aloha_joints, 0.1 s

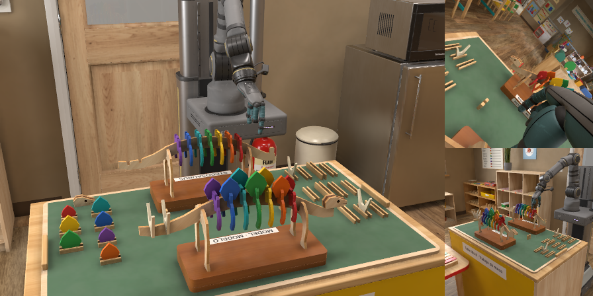R joints 10 1 -4 121 18 23 -27, 477 -64 214, -1 -1 -100, 100 -1 -1, 45, tips 13 0 104, 13 79 106, 5 36 62. Torso joints 498. Base. Camera 1583 -530 653, -87 30 -39, 32 95 0
[0.168, 0.022, -0.063, 2.113, 0.321, 0.395, -0.477, 0.56, 0.013, 0.000, 0.104, 0.013, 0.079, 0.106, 0.005, 0.036, 0.062, 0.498, 0.000, 0.000, 0.000]

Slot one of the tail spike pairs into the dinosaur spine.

[0.025, 0.149, -0.026, 1.948, 0.045, 0.402, -0.071, 0.56, 0.013, 0.000, 0.104, 0.013, 0.079, 0.105, 0.005, 0.036, 0.062, 0.498, 0.000, 0.000, 0.000]
